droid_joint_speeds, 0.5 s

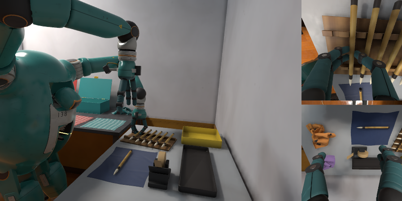R joints 121 63 -95 98 116 -85 -34, 463 -164 292, 0 0 -100, 0 100 0, 126, tips 0 -75 146, 12 74 147, -12 74 147. L joints 99 74 -114 111 -90 53 42, 414 302 36, 1 0 -100, 98 -22 1, 7, tips 0 13 145, 12 -12 146, -12 -12 147. Torso joints 476. Base. Camera 640 -789 420, -15 98 -17, 99 15 5

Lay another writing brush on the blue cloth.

[-0.02, -0.01, -0.01, -0.01, 0.00, 0.01, -0.01, 0.00, 0.000, 0.000, 0.000, 0.000, 0.000, 0.000, 0.000, 0.000, 0.000, 0.13, -0.10, 0.03, 0.06, 0.07, 0.09, 0.19, 1.00, 0.000, 0.000, 0.000, 0.000, 0.000, 0.000, 0.000, 0.000, 0.000, 0.004, 0.000, 0.000, 0.000]
